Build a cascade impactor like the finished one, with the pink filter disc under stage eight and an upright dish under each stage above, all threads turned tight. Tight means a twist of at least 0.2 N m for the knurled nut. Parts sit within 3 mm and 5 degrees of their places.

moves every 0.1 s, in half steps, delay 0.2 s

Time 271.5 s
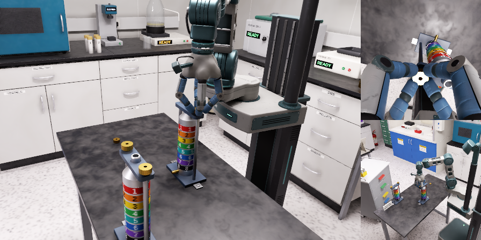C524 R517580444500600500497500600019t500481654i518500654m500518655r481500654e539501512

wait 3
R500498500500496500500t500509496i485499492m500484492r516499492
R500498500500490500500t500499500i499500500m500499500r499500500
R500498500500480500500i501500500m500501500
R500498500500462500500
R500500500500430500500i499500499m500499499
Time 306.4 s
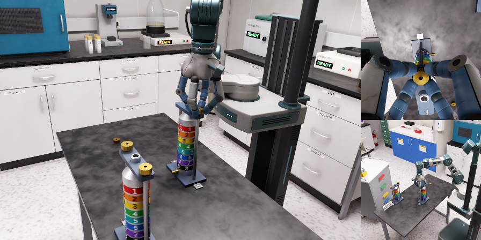C524 R517580444500600500402500520023t500479654i521500655m500521656r479500655e526511516

R500498500500390500500m500496499
R500500500500392500500r503500499
R500500500500392500500t500503499i496500498m500496498
R500500500500392500500r504500498
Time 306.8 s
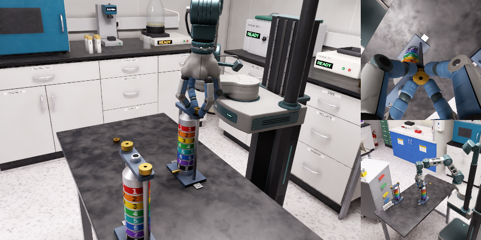C524 R517580444500600500418500443023t500479654i521500655m500520656r479500655e526511516

R500500500500392500500
R500500500500390500500m500496498e498506501
R500500500500398500500t500503499m500495498
R498500501501436502500i495500498r504500498
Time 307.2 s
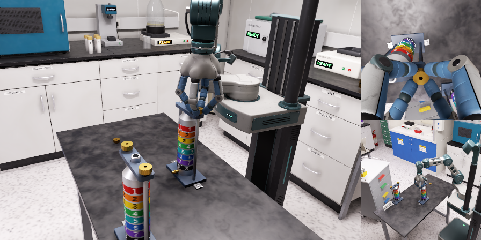C524 R517580444500600500484500401022t500479654i521500655m500520655r480500655e526511516

hold
Rt500503499
R501500502500500500500r504500498
Ri494500498m500494497
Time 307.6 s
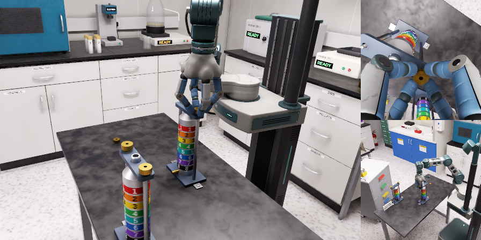C524 R517580444500600500523500403022t500479654i521500655m500520655r480500655e526512516

Rr505500498
R498500501
hold
R498500501500502500500i490500496m500490496r508500497
R498500501500506500500t500511495i478500488m500478488r520500489
R498500501500512500500t500518490i468500479m500468479r530500481
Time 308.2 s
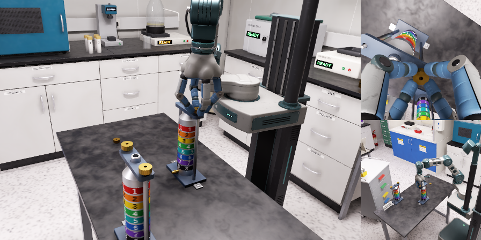C524 R517580444500600500522500403022t500480654i520500655m500520655r480500655e526512516

R498500501500520500500
R498498501500544500500
R498498501500578500500m500470480
R498498501500604500500
